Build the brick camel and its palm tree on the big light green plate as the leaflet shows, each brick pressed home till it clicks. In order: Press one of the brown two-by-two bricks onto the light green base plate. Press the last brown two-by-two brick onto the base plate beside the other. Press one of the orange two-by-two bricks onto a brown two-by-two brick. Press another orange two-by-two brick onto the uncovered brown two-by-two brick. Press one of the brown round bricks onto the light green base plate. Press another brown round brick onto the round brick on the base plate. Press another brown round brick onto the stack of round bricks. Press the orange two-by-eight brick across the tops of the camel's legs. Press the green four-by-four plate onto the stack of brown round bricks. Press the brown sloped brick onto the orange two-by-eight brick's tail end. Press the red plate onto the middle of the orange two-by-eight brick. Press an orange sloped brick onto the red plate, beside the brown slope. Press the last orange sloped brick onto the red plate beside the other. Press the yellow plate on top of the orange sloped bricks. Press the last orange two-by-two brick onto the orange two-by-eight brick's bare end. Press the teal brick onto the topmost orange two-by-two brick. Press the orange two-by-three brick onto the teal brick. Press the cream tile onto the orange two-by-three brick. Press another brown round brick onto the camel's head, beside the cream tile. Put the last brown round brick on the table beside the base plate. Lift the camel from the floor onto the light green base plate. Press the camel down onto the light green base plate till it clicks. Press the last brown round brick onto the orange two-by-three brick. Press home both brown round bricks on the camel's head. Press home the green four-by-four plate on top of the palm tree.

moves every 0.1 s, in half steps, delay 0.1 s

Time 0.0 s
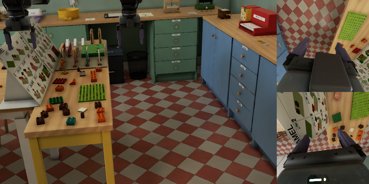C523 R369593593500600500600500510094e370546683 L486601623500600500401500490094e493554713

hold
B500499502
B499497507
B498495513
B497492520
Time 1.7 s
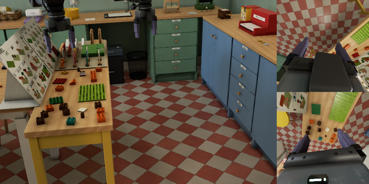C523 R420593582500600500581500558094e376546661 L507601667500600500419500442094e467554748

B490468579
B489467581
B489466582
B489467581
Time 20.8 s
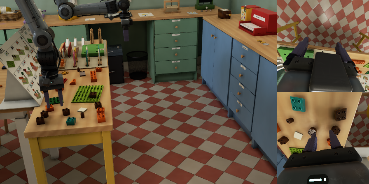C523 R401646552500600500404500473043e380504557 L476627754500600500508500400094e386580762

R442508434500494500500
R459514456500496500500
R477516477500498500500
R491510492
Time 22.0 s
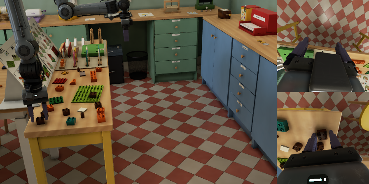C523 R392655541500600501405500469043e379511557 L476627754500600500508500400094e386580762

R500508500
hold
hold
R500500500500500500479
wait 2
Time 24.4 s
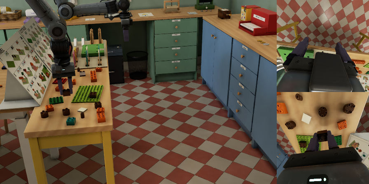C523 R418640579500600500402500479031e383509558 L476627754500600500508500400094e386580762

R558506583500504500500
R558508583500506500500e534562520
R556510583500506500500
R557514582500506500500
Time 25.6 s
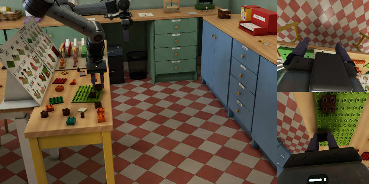C523 R444653617500600500401500487031e400541573 L476627754500600500508500400094e386580762

R500500500
hold
hold
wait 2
R499488499
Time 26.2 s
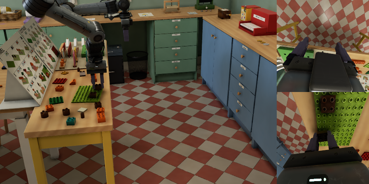C523 R444653617500600500401500488031e400541573 L476627754500600500508500400094e386580762

R499476496500502500500
R494472489500508500500
R487478485500514500500
R484496482500518500500
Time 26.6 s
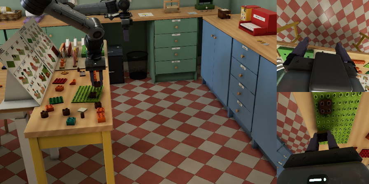C523 R442648615500600500400500494031e398538570 L476627754500600500508500400094e386580762

R486516483500516500500
R490526490500510500500
R497526497
R500516500
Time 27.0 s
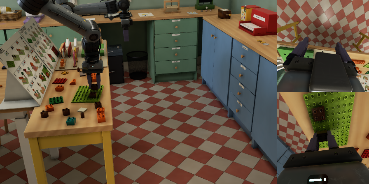C523 R440651612500600500400500502031e396538570 L476627754500600500508500400094e386580762

hold
hold
R500500500
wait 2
R500502500
R500504500500502500500
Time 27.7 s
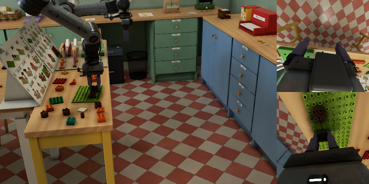C523 R440653612500600500400500502031e396539571 L476627754500600500508500400094e386580762

R500504500
R501506501
R500514500
R500520500
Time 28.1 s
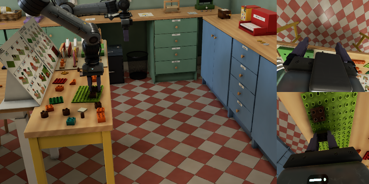C523 R440654612500600500400500503031e396540571 L476627754500600500508500400094e386580762

R500522500
R500520500
R499512501
R499502501
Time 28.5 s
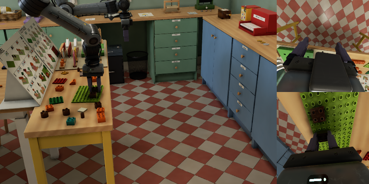C523 R440655612500600500400500503031e396540572 L476627754500600500508500400094e386580762

hold
R500500500
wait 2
R500500500500500500510
R500500500500500500509
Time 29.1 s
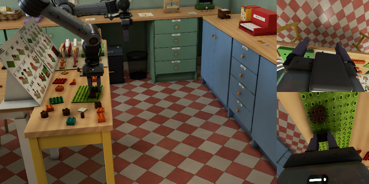C523 R440655613500600500400500503031e396540571 L476627754500600500508500400094e386580762

hold
hold
hold
hold
R500494500
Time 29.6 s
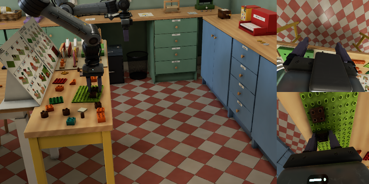C523 R440655613500600500400500503040e396540571 L476627754500600500508500400094e386580762

R500480500
R501466496
R503458494
R506462477
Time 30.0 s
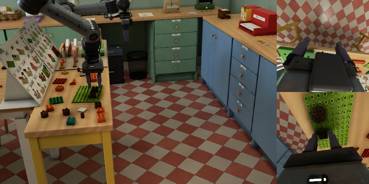C523 R440649612500600500400500503040e396538570 L476627754500600500508500400094e386580762

R511474449
R517484421500498500503
R521492405
R521498399
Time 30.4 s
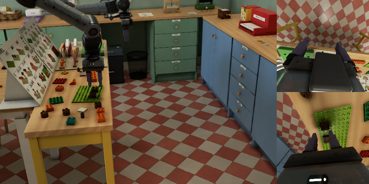C523 R443644599500600500400500502040e394531566 L476627754500600500508500400094e386580762

R521502399500498500500
R522504398
R524506399500498500500
R522508404
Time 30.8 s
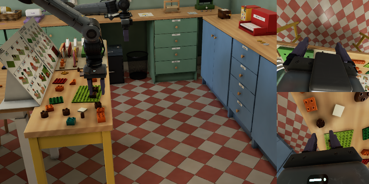C523 R448645576500600500400500501043e393527564 L476627754500600500508500400094e386580762

R519514409500498500500
R514520429
R510520456
R503516480
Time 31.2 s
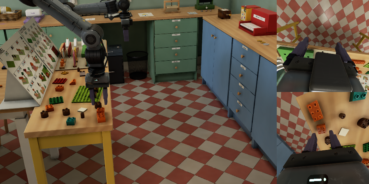C523 R452648558499600501400500500043e396530566 L476627754500600500508500400094e386580762

R501508493
hold
hold
hold
R500506500
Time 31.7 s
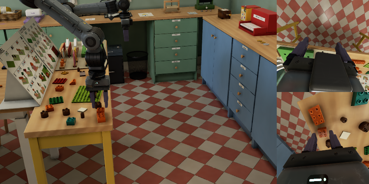C523 R452650557500600500400500500043e397531567 L476627754500600500508500400094e386580762

R501514501
R501522501
R501528501
R500524500
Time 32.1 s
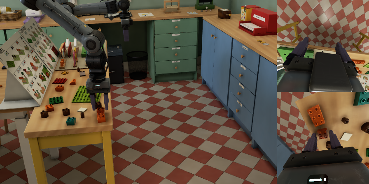C523 R453653557500600500400500500043e398534569 L476627754500600500508500400094e386580762

R500516500
hold
R500502500
R500500500499500499479
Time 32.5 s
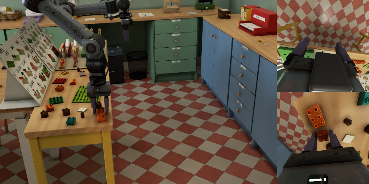C523 R453656557500600500400500500043e400536571 L476627754500600500508500400094e386580762

hold
R500500500500500500500
hold
hold
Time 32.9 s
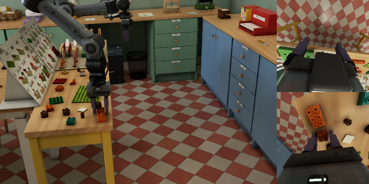C523 R452656557500600500400500500035e399536570 L476627754500600500508500400094e386580762

hold
hold
hold
R500488500
R500474503
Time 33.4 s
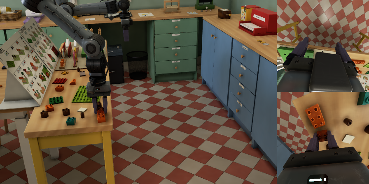C523 R453655557500600500400500500031e399536570 L476627754500600500508500400094e386580762

R494458511
R489452528
R483458554e480456475
R476470578501502501500
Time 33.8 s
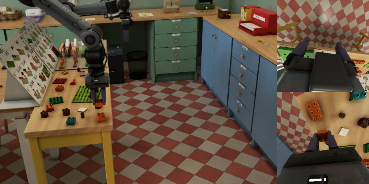C523 R450646564500600500400500500031e395527565 L476627754500600500508500400094e386580762

R472480588501504501500
R469490591
R471498592500502500500
R472502588
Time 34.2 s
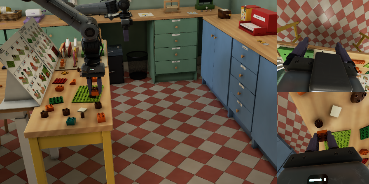C523 R445643581500600500400500502031e392524563 L476627754500600500508500400094e386580762

R475510576500502500500
R480520559
R489524534
R494522511
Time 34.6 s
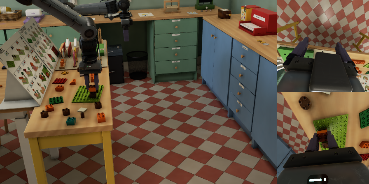C523 R440646596500600499400500503031e392528564 L476627754500600500508500400094e386580762

R500512500
R501504499
hold
hold
hold
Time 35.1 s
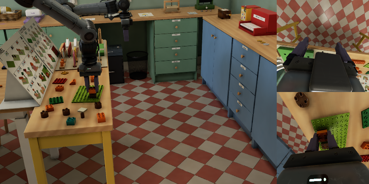C523 R440648597500600500400500503031e393530565 L476627754500600500508500400094e386580762

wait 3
R503500500
hold
R503502500
R500506500
R499508501
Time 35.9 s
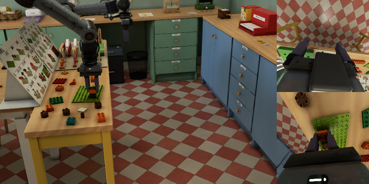C523 R440649597500600499400500503031e393531565 L476627754500600500508500400094e386580762

R499514501
R499522501
R499526501
R499528501
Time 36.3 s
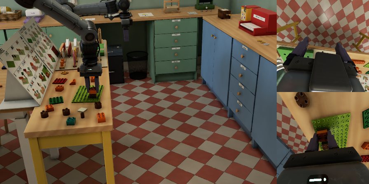C523 R440649597499600500400499503031e393531566 L476627753500600500508500400094e386580762

R499520501
R497512500
R497510500
hold
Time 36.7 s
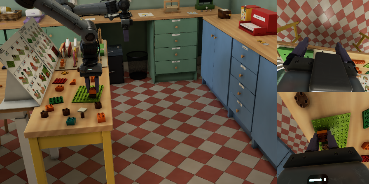C523 R440649597499600500400499503031e393531566 L476627754500600500508500400094e386580762

hold
R499502501
R499496501
R499494501
hold
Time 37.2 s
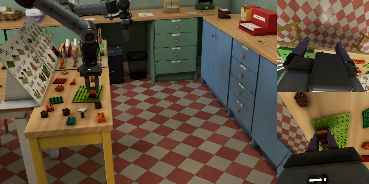C523 R440649597500600500400500503031e393530565 L476627754500600500508500400094e386580762

hold
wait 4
R500502500
R501504499
R500506500
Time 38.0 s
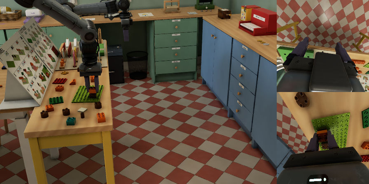C523 R440648597500600500400500503031e393531565 L476627754500600500508500400094e386580762

R500508500
R500514500
R500520500
R500522500
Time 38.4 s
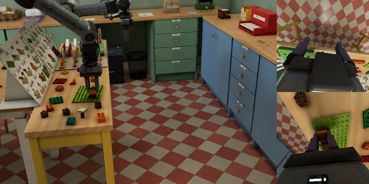C523 R440650597500600500400500503031e393531566 L476627754500600500508500400094e386580762

R499520499
R499512499
R499504499
hold
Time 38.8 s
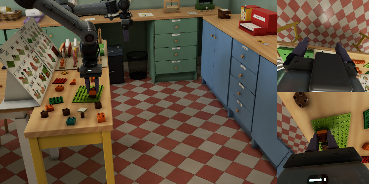C523 R440650597500600500400500503031e393532566 L476627754500600500508500400094e386580762

hold
hold
R500502500500500500510
R500502500500500500509
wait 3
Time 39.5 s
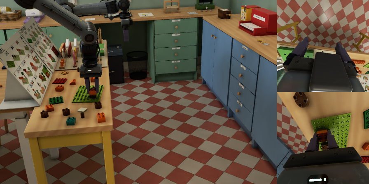C523 R440650597500600500400500503031e393532566 L476627754500600500508500400094e386580762

hold
R499498499
R499486499
R500468500
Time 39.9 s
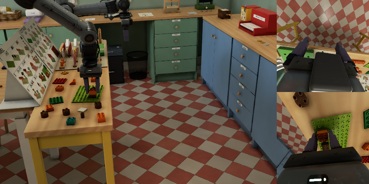C523 R440650597500600500400500503040e393532566 L476627754500600500508500400094e386580762

R501452501
R499444501500502500500
R480458511500504500500
R458478526501506501503
